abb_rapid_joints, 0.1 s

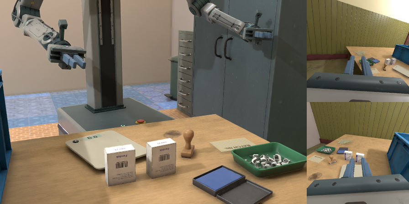R joints -27 16 106 -38 -1 -136, 462 -316 244, 98 6 -20, 9 -99 15, 18. L joints -16 41 87 -21 38 -120, 519 432 306, 86 -51 1, -51 -86 5, 18. Torso joints 585. Camera 1373 -608 390, -82 50 -27, 52 85 0
T_ROB_R: MoveAbsJ [-26.8,15.7,106.4,-38.2,-1.2,-135.8], vmax, fine, tool0;
T_ROB_R: g_MoveTo 18.3;
T_ROB_L: MoveAbsJ [-16.0,41.2,86.6,-20.6,37.5,-119.9], vmax, fine, tool0;
T_ROB_L: g_MoveTo 18.3;
Set_torso [585.4];

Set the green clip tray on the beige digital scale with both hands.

T_ROB_R: MoveAbsJ [-18.2,3.7,104.0,-29.9,-9.9,-152.7], vmax, fine, tool0;
T_ROB_L: MoveAbsJ [-7.4,35.0,80.8,-33.6,47.0,-116.0], vmax, fine, tool0;
